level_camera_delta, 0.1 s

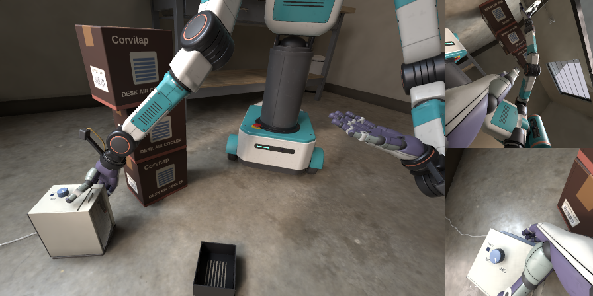R -374 428 443, -49 56 -66, -26 63 73, 93, tips 15 -20 117, 21 113 113, 5 115 117, -13 115 113, -28 110 92. L 345 118 427, -35 -93 4, 78 -32 -54, 27, tips 56 -104 74, 27 -141 92, 5 -150 97, -17 -142 92, -40 -121 80. Camera 575, 3 49 87, 100 -5 0

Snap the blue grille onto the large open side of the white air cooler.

R496503500497501501500t500498499i500502499m499502499r500502499l500502499 L500500500500500500501t500500500i500500500m500501501r500500500l500501500
